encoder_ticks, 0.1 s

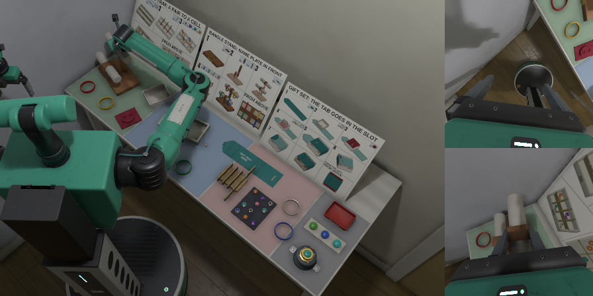R joints 81 20 -78 77 -114 59 22, 787 4 183, 52 39 -76, 59 -81 -1, 41. L joints -17 129 29 127 125 -74 48, 419 300 297, 0 0 -100, 0 -100 0, 110. Torso joints 597. Base. Camera -542 -501 1456, 53 2 -85, 2 -100 -1
2973,2277,1165,2923,747,2715,2303,41,1858,3518,2377,3494,3467,1210,2593,110,597,0,0,2048

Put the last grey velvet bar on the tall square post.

2970,2276,1164,2920,747,2713,2301,32,1857,3519,2377,3493,3467,1210,2592,110,597,0,0,2048
